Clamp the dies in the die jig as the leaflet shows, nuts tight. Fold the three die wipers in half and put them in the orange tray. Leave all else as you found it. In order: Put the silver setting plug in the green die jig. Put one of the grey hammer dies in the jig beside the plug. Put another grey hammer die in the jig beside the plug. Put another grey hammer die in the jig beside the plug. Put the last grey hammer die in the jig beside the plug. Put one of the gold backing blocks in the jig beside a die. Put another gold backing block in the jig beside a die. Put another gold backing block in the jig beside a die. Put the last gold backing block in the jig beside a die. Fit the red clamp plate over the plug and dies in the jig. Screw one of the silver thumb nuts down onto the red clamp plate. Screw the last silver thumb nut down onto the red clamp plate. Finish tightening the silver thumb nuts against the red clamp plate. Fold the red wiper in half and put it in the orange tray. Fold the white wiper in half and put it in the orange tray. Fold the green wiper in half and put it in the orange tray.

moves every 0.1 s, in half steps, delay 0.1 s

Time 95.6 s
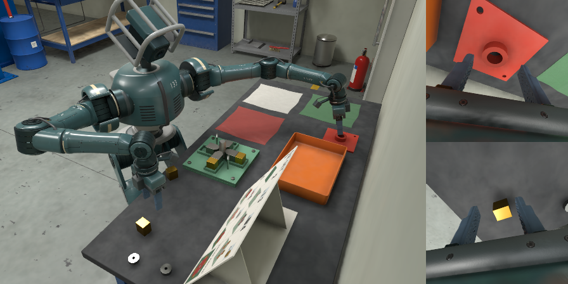C536 R450684420501600500570500428056e377625428 L636691532525597494525500597069e562642582

R468540466499486502500
R480528477499490502500
R488514489
hold
hold
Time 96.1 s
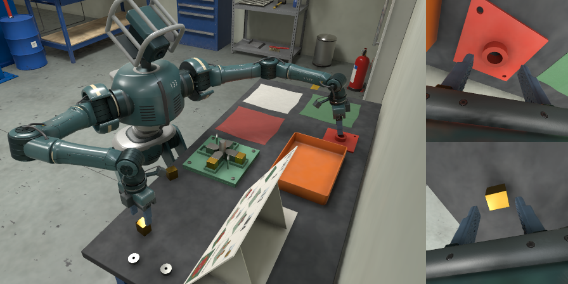C536 R443691414500600500576500435056e371631428 L636691532525597494525500597069e562642582

hold
R501506498
R501516498501498498500
R500526500
R500532500500498500500
R500532500
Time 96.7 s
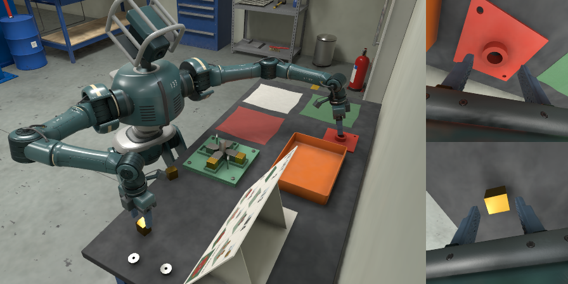C536 R444696414500600500577500436056e371633428 L636691532525597494525500597069e562642582

R500528500
R500520500
R500514500
hold
R500502500
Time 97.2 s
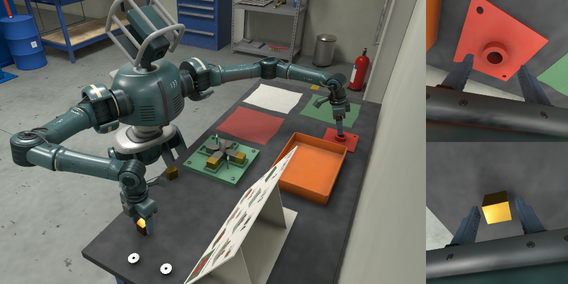C536 R444701414500600500577500436056e371634428 L636691532525597494525500597069e562642582

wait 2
R500500500500500500460
R500500500500500500460
R500500500500500500460
R500500500500500500460
R500500500500500500490
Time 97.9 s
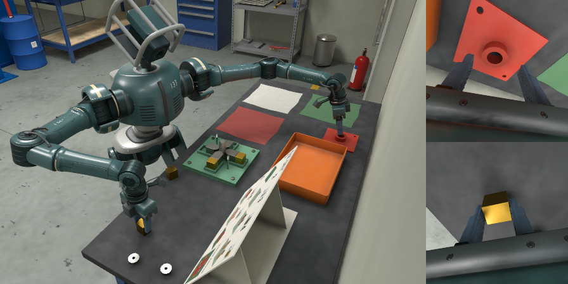C536 R444701414500600500577500436036e371634428 L636691532525597494525500597069e562642582

R500500500500500500490
R500500500500500500490
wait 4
R499480502
R500458503
R508428509e501470506
R514412521e505462506
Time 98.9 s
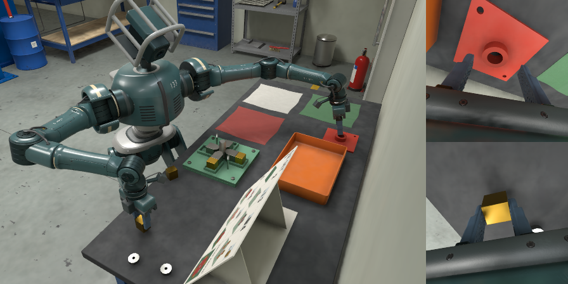C536 R444693414500600500577500436036e371632428 L636691532525597494525500597069e562642582

R529422542498498499500e519462504
R544444561e536468499
R553462573500498500500e550470497
R556470578e554470498
R556478578500498500500e560472500
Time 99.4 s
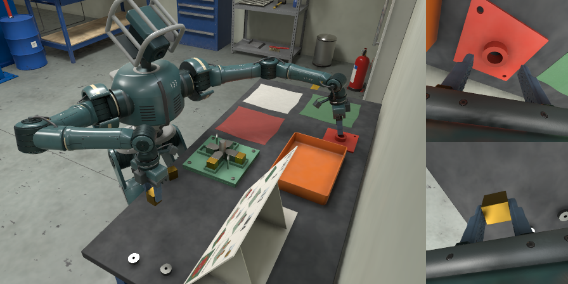C536 R455679430500600500578500437036e380623428 L636691532525597494525500597069e562642582

R558480579e564474501
R558484579501498498500e566476505
R558486579e571476509
R558486579501498498500e573476513
R560486580e577476518
